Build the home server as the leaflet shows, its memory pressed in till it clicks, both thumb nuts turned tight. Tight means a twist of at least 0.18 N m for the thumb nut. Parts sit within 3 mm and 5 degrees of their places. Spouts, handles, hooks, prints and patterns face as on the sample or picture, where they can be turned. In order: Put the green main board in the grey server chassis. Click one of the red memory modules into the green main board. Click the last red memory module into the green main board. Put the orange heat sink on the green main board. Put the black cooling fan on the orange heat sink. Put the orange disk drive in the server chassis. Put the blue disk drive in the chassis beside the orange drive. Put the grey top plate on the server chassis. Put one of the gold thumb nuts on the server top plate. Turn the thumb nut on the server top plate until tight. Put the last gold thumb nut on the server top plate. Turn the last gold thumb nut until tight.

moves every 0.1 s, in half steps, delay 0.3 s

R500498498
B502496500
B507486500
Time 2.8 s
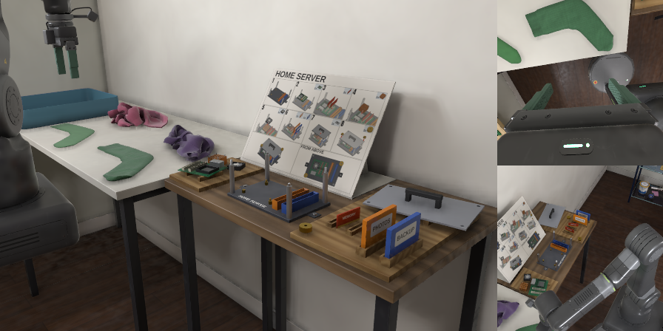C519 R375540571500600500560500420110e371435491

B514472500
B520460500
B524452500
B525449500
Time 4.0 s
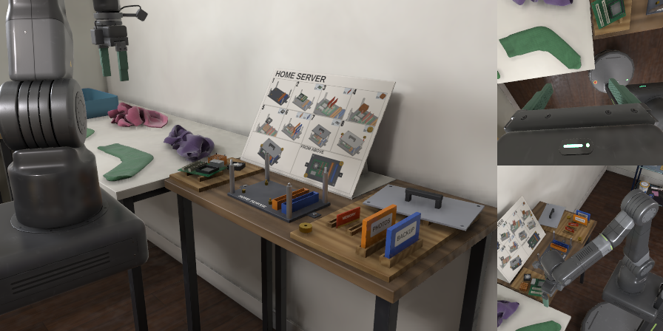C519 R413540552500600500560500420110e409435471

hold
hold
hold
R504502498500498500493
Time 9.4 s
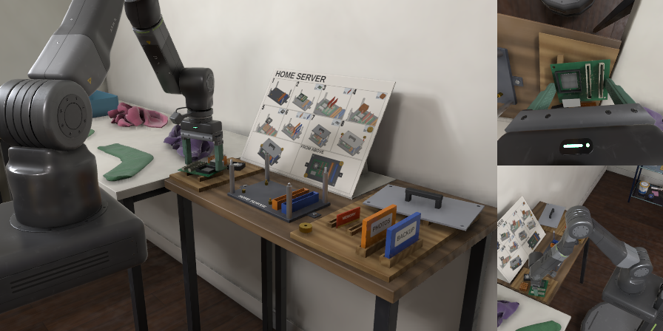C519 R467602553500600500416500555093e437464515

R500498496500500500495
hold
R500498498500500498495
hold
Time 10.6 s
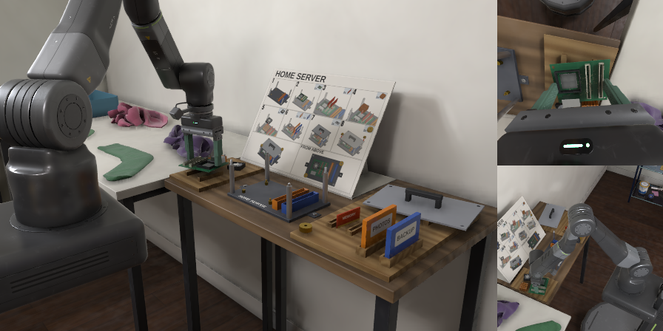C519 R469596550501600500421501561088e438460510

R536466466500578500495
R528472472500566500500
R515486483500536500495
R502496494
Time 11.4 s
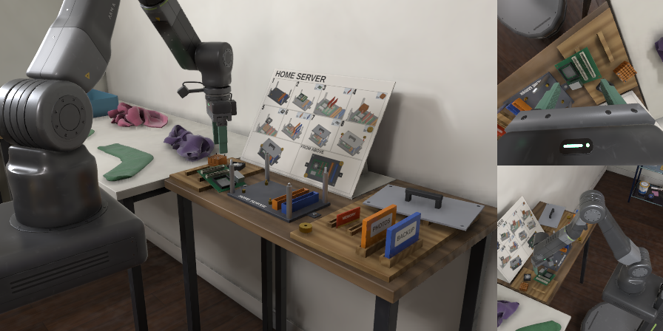C519 R480586541501600501476500597073e442453499

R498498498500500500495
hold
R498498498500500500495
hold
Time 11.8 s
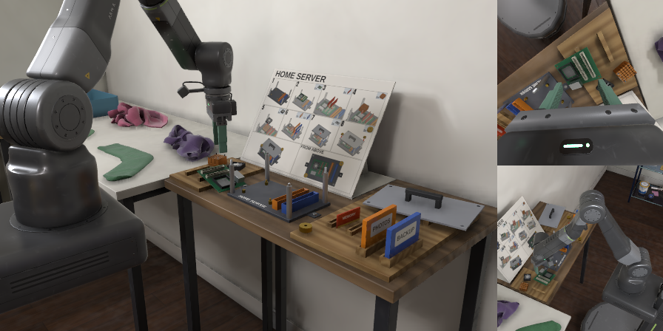C519 R480585541501600500477500597063e442453499

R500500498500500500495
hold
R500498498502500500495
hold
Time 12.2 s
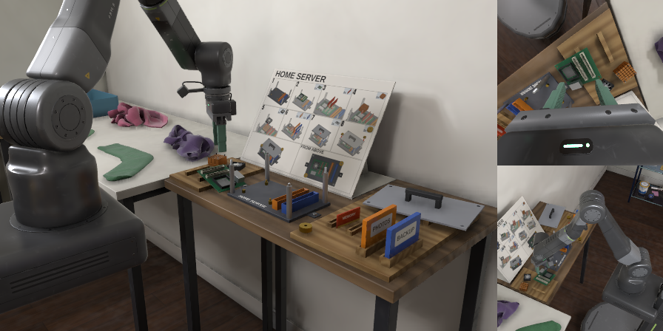C519 R480586541500600500477500597053e442453500

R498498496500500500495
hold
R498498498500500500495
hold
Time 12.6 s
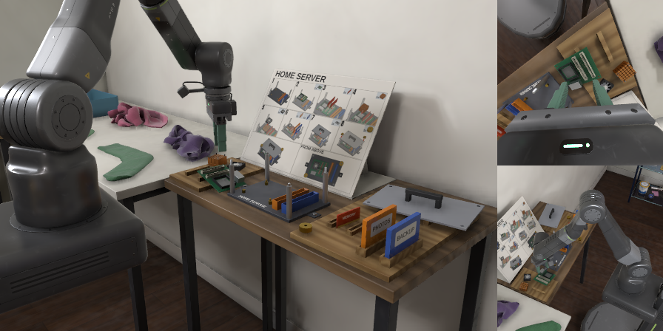C519 R480585541500600501477499597043e442453499

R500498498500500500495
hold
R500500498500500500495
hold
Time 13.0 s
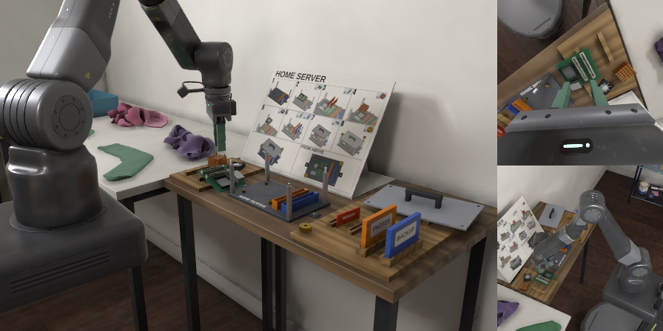C519 R480585541500600500477500597033e442453499

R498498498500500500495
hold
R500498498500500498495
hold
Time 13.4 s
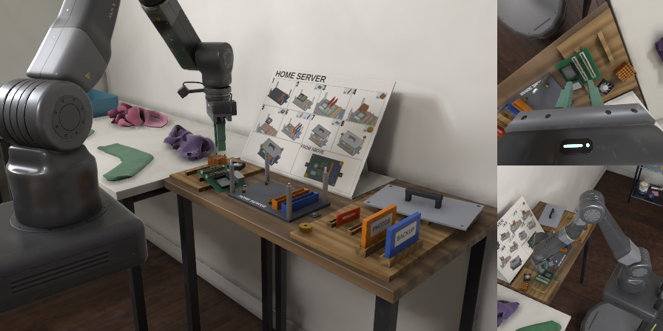C519 R480586541500600500477500597023e442453500

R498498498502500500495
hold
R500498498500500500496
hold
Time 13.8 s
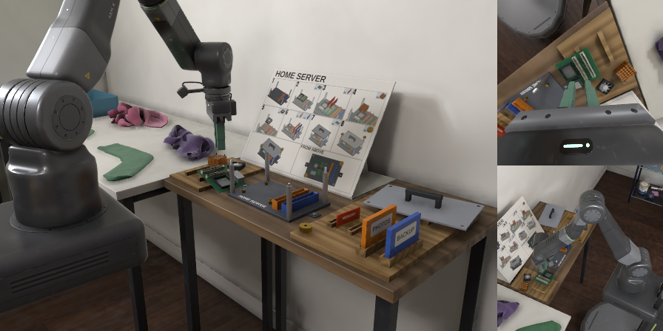C519 R480586541501600501477500597013e442453499

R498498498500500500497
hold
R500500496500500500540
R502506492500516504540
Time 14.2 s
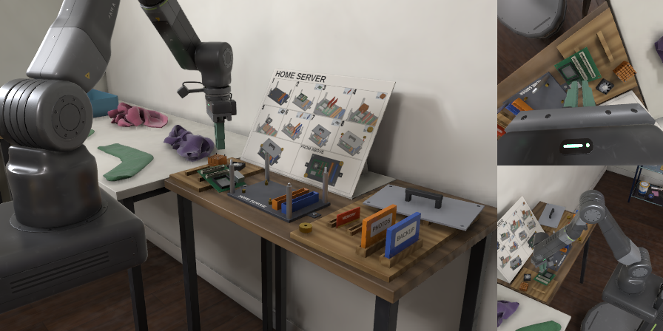C519 R480585541501600501477500597000e442453499

R505516488499540510540
R507520486499560516540
R507518488501570518540
R505516488503572520540
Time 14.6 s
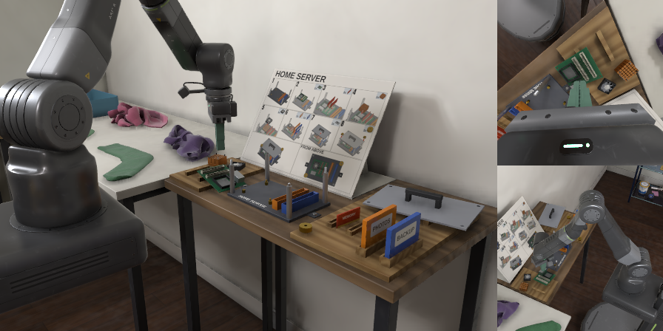C519 R480587540497600500491500600000e444454500

R505516490505572520540
R506516492507572518532
R506516494509572517500
R504520494509558513500
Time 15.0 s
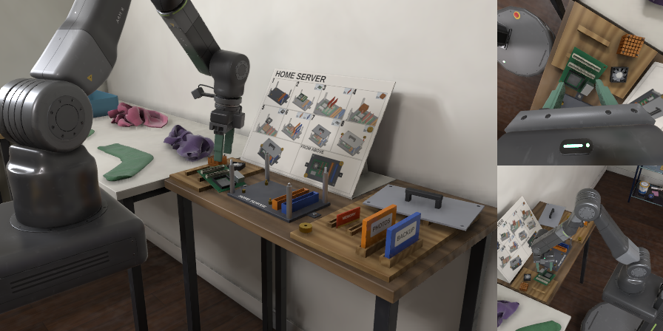C519 R482592538484598507543501590079e451457500

R504524496508536506500
R502520498504518502500
R500508498
hold
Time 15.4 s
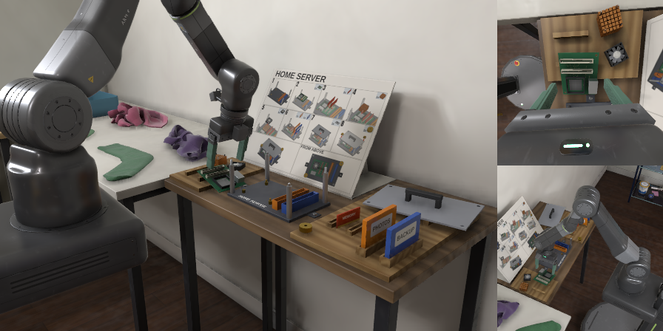C519 R483596537481596521577502564091e457459498

hold
R502512496500500500500
R504526494
R502532496
R498530500500500500494
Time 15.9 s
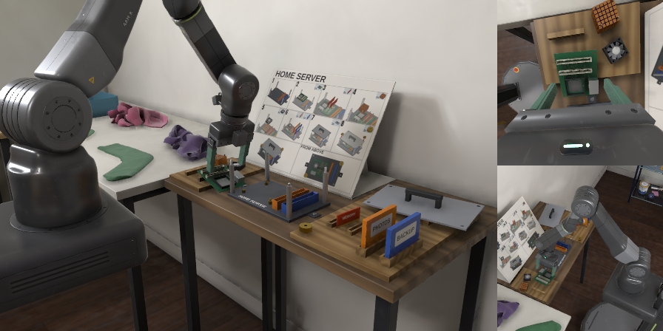C519 R483598537481596522579501562091e458460499

R496524500
R498516502
R498506500500500500494
hold
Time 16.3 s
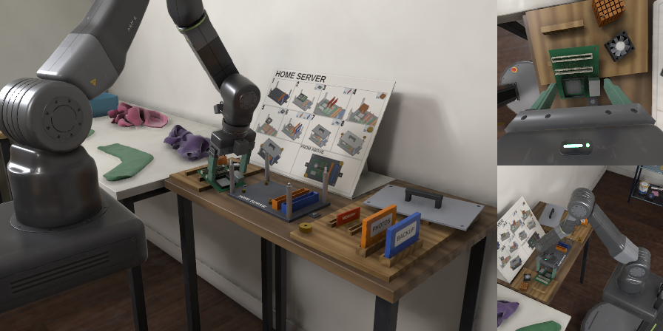C519 R484605537481596522579502562091e461464503

R498498498500500500494
hold
R500500498500500500494
hold
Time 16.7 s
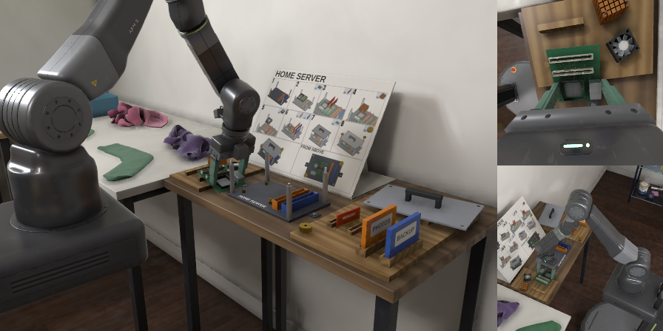C519 R484606537481596521579502562076e461465503

R500500498500500500494
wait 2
R500478498500504498500
R502456500500510498500
R506438500498532498500
R514432501496556498500
R520436501494572498500
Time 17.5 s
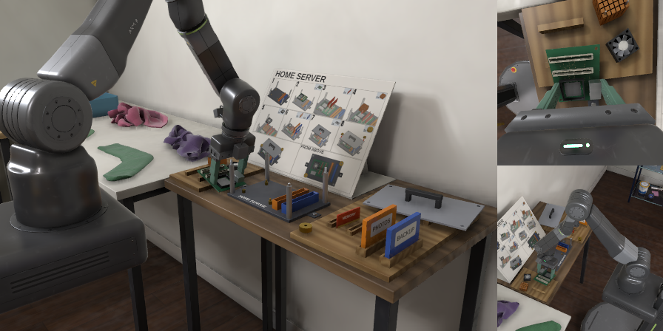C519 R484603537482596522580501560075e459462501

R522446499492580498500
R526454498492584500500
R530458496492586500500
R535462492492586502500
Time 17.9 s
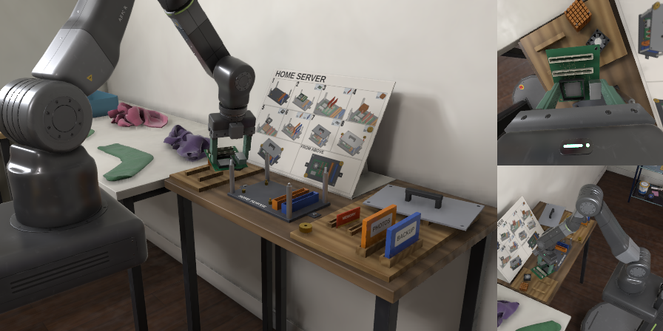C519 R487590537494597524598501520075e451453494

R537466488494584502500
R539470482494584502500
R540476474494584504500
R536486466496586506500
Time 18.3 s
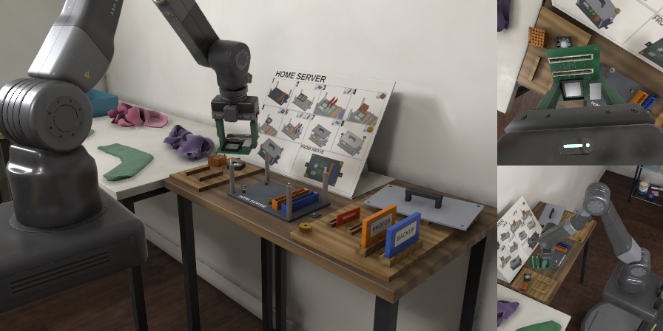C519 R494581536507598517591501458075e447449491

R532494460496586508500
R525504457498584508500
R519512455498584506500
R511522457500584506500
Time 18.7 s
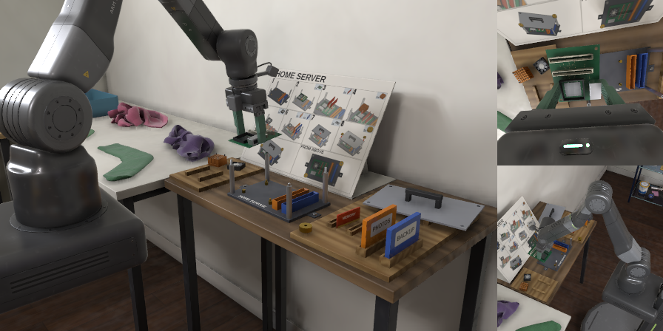C519 R503577531511599507547501412075e450449489

R504530460500584508500
R500540468502584508500
R499546476504582506500
R497556482504574506500
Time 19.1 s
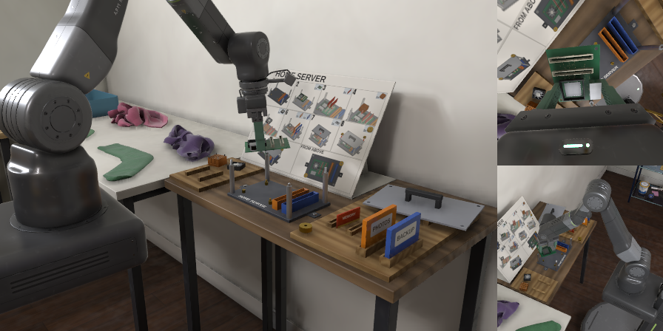C519 R507581522507600500485501401075e455451489

R497564486504562504500
R496558492502538502500
R498540496502516500500
R498520500
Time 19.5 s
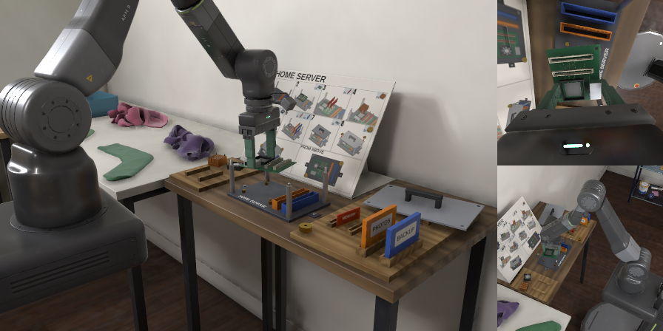C519 R507592517501600499433500426075e462458493

hold
hold
hold
hold
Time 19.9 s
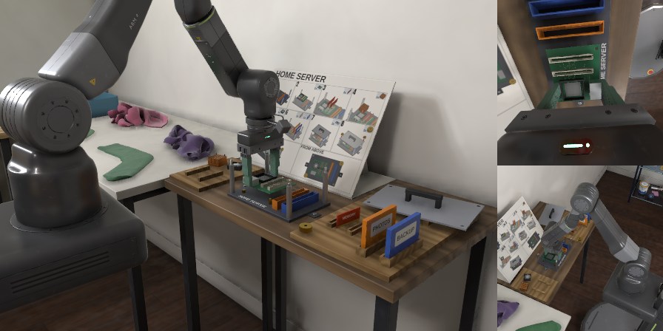C519 R506600516501600500424500435075e465461496

hold
hold
R500498500
hold
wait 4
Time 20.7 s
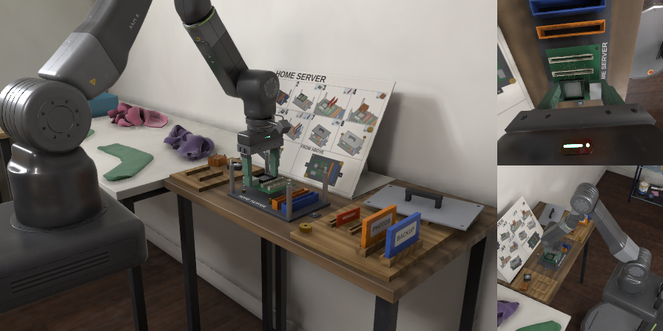C519 R506600517501600500424500435075e465461496

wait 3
R500506498
R500512498500502502500
R500510498
R498508498
R498508498
R498508498
R500508498
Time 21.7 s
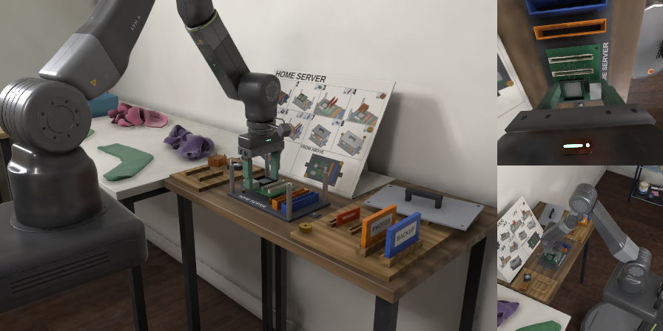C519 R507602517500600500424500435075e466463497

R500508498
R498504500
R498500500
hold
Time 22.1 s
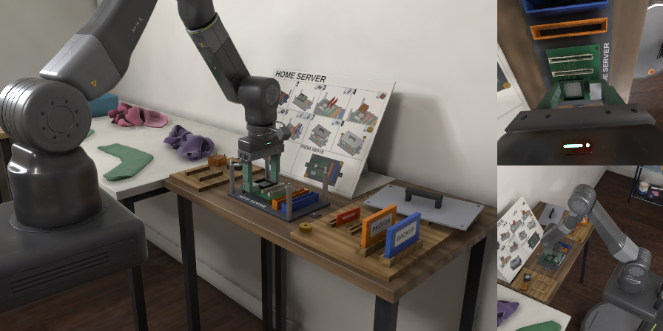C519 R507605516500600500424500435075e467464498

hold
R498500498500500500512
hold
hold
hold
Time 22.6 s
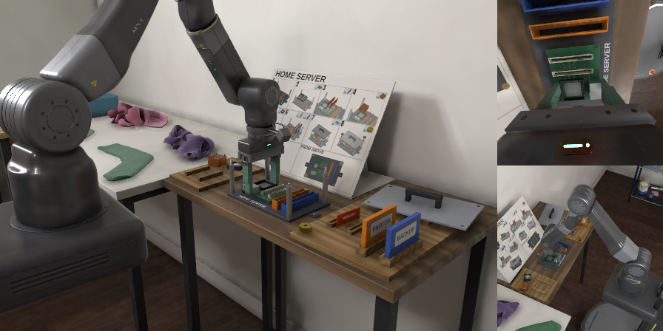C519 R507605516500600500424500435075e467465498

hold
hold
R500474498
R502448496500496500460
R507426490500486500460
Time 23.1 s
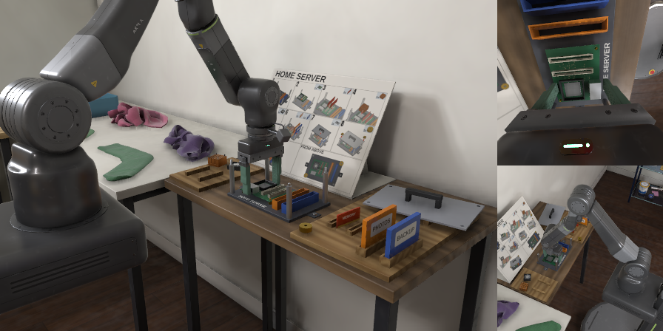C519 R506605516500600500424500435087e467465498

R515418481500474500460
R526424469500462500460
R537440458500450500460
R551460443500440500468
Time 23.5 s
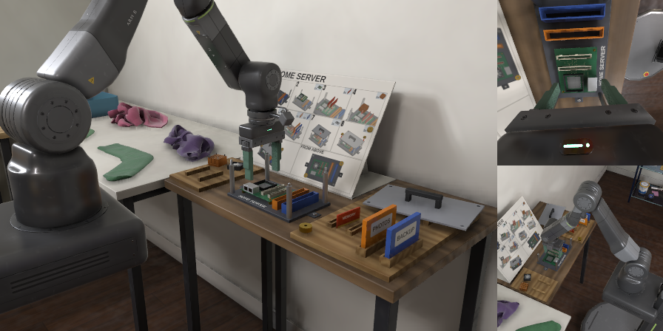C519 R508591514500600500431500428059e462456490

R562476430500436500500
R569494422500432500500
R569508420500428500500
R571518420500426500500
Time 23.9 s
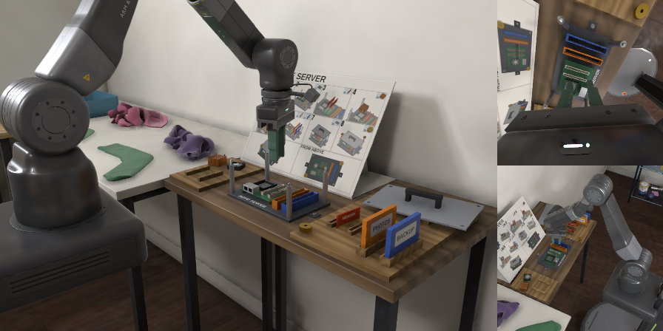C519 R519581503500600500467500405015e464452480

R569522420500426500500
R569524420500428498500
R567526422498434498500
R558528431498450498500
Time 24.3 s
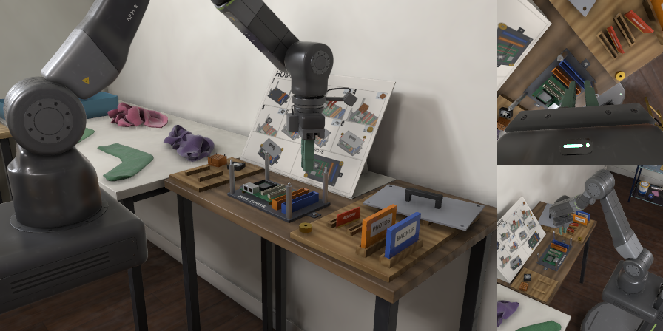C519 R535585485499600501521501402015e476456472

R547530447500468500500
R530530466500484500500
R515528483
R502518496
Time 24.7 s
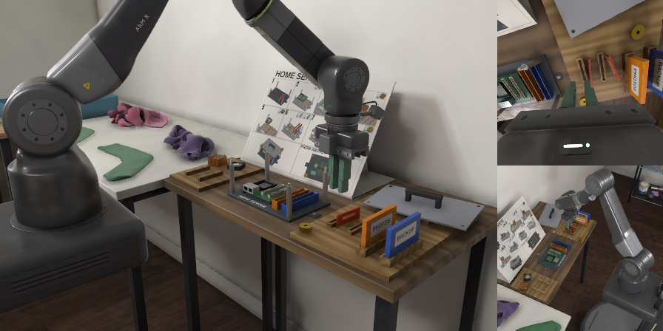C519 R548591471499600500556501417015e487463466

hold
hold
R498498500
hold
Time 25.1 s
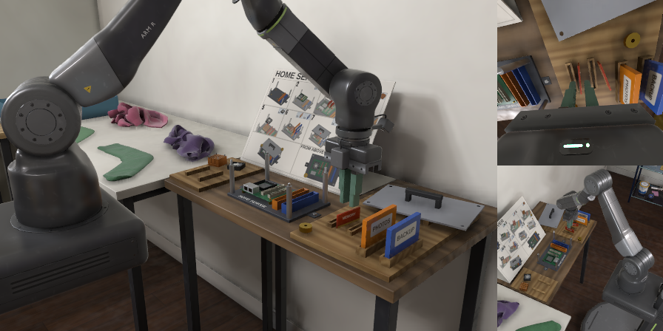C519 R551596469499600500558501419015e490467465

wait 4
R496498502
hold
hold
hold
R498508500
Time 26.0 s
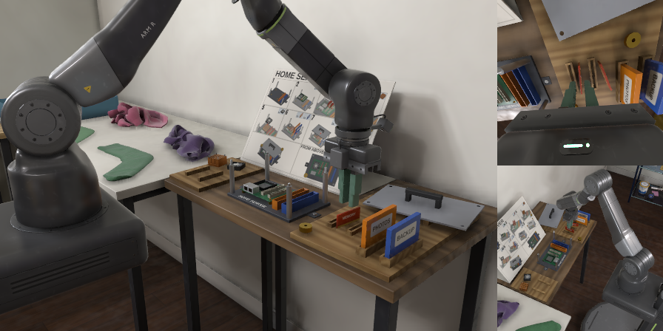C519 R550595469499600500558501419015e490467465

R498518500500500498500
R498526500
R498526500
R498522500
R498514500
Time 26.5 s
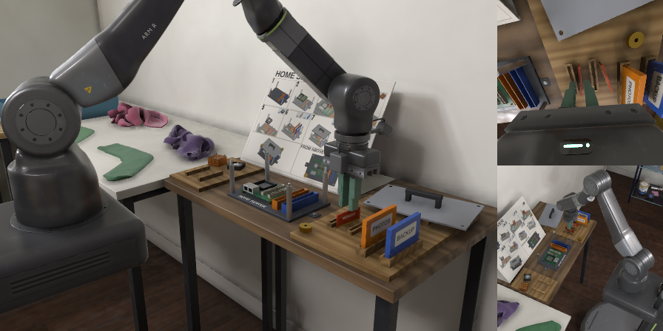C519 R550599469500600500558500419015e492469466

hold
R498500500
R498498500500500500484
hold
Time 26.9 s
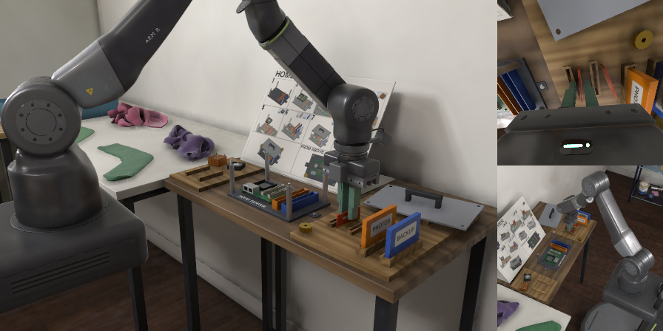C519 R550603469500600500558500419015e493471467

hold
hold
hold
hold
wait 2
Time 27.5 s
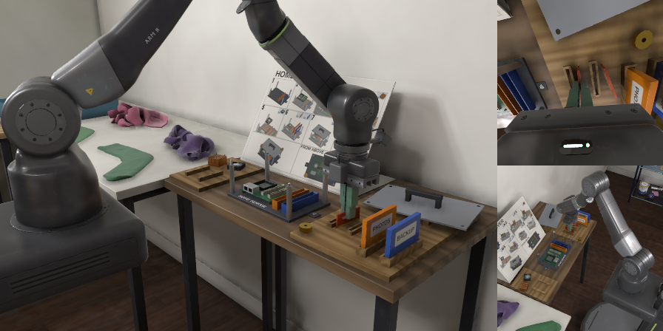C519 R550603469500600500558500419002e493471467

R498480500
R496458502
R490440507
R483432515500498500500
R474436529
R463448544500498500500
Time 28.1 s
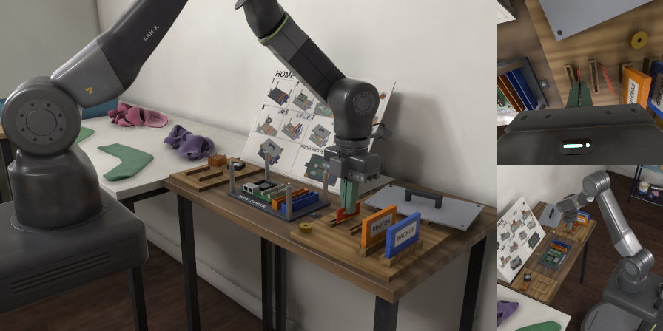C519 R550597469500600500558500419002e489466466

R448462559500496500500
R438474570500494500500
R433488578
R431498580500496500500
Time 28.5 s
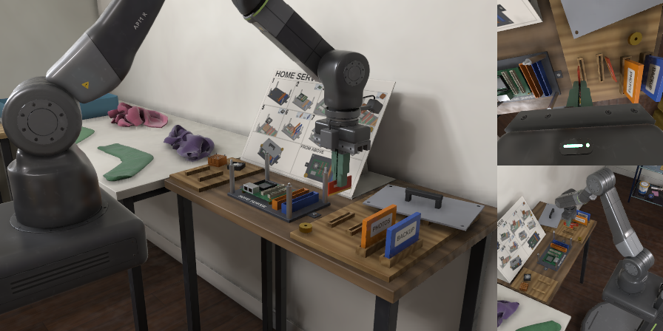C519 R544585476500600500559500420002e479457469

R431506578500494500500
R433514576
R437522574502496500500
R442530569502496500500
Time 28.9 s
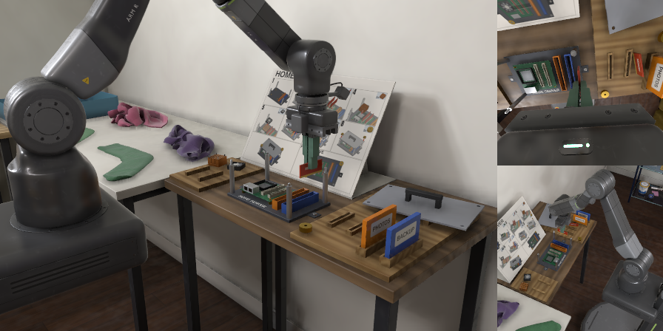C519 R529583493501600500562499422002e470454477

R455538551500496500500
R468544534
R483542517
R494534504
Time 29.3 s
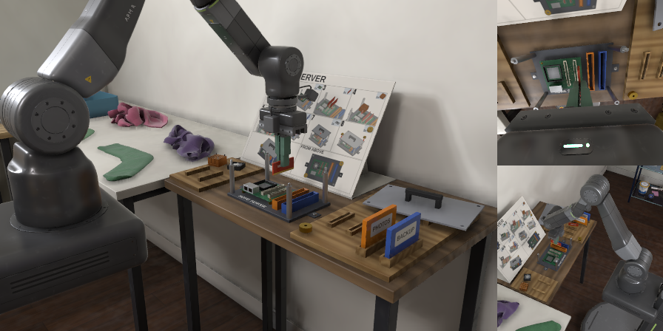C519 R516588509501600500565499424002e465456487

R498518500
hold
hold
hold
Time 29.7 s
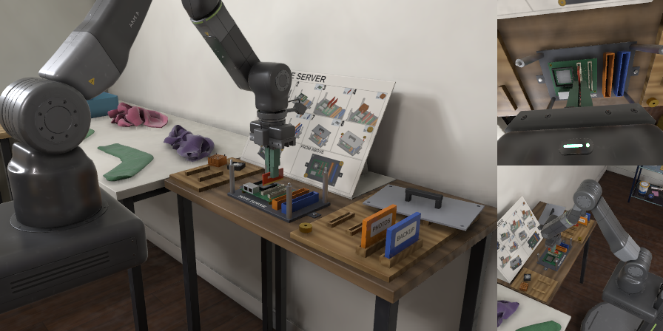C519 R513597512500600499565499424002e467460492

hold
hold
R500498498
hold
R500498498
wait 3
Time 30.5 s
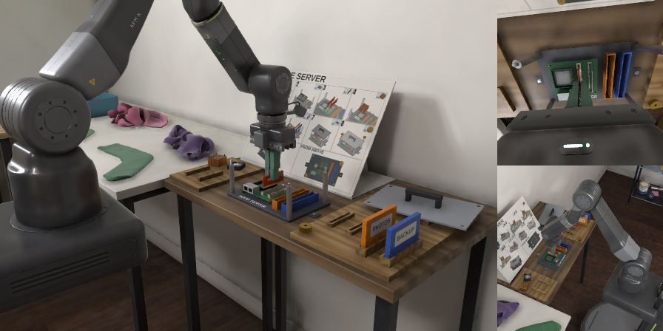C519 R513597512501600500565499424002e468460492

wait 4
R498504498502500500500
R498510498
R498510500
R498508500
R498510498
R498514498
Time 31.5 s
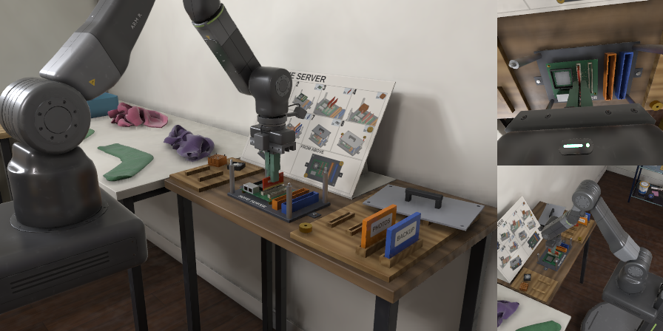C519 R513599512500600500565500424002e468461492

R498516498
R498522498
R498528498
R498530498
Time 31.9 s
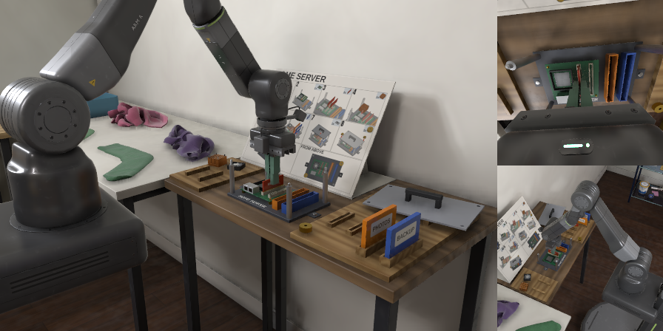C519 R513600512501600501565500424002e469462493

R498532498
R498536498
hold
hold
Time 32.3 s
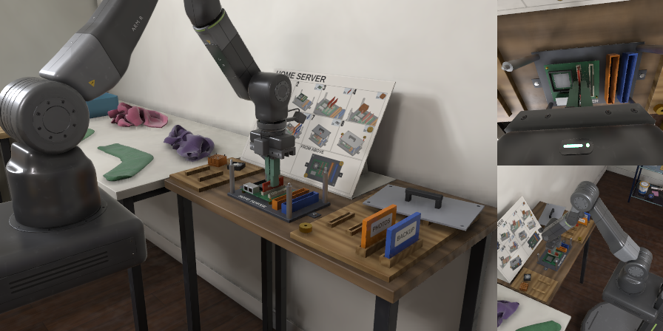C519 R513601512501600501565500424002e470463493

R498530498
R498524498
R498520498
R498514498
hold
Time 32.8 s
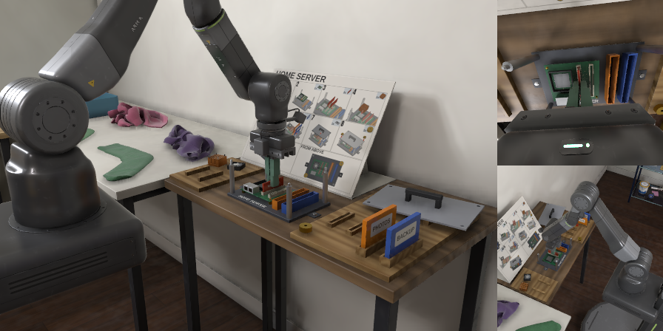C519 R513601512501600501565500424002e470463493

R498512498
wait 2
R498506498
R498502498500500500512
hold
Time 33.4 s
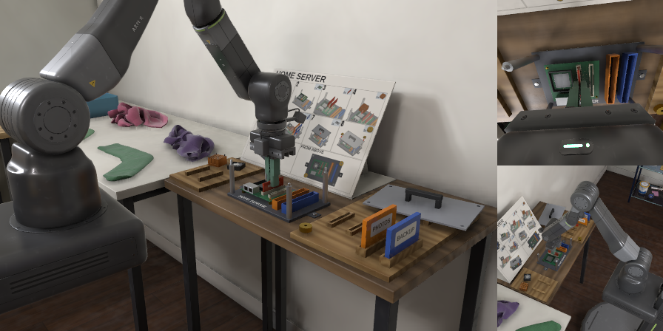C519 R513601512501600501565500424002e470463493

hold
hold
R498496498
hold
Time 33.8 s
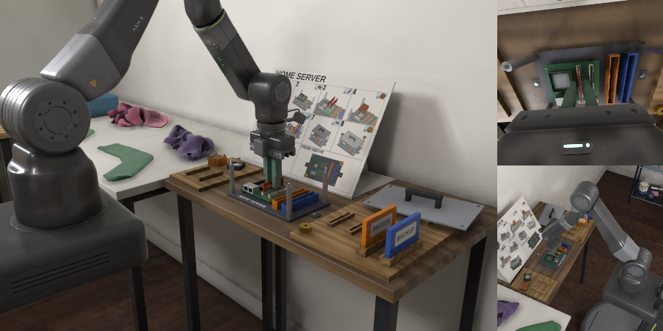C519 R513602512501600501565500424014e470463493

hold
hold
R502482496
R506464492
R517458477
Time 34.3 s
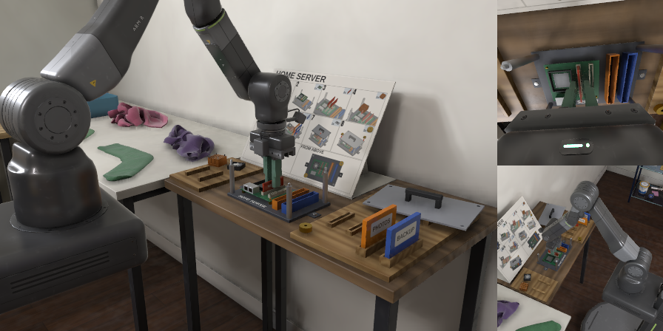C519 R513601512501600501565500424014e469463493

R530464460500498502500
R545472443500492502500
R556478429498488500500
R563484422498488500500
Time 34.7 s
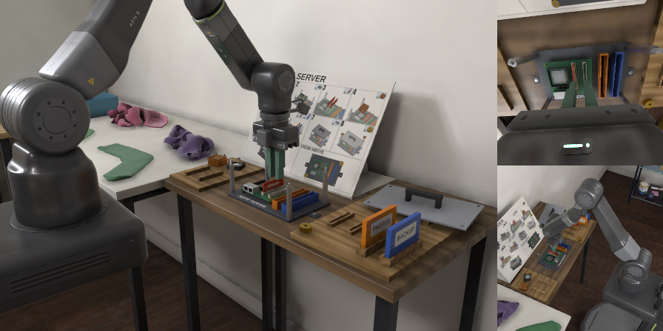C519 R517594508500600501566500425014e469458487

R565488420500486500500
R565490418500484500500
R565492420498486500500
R563496420498486500500
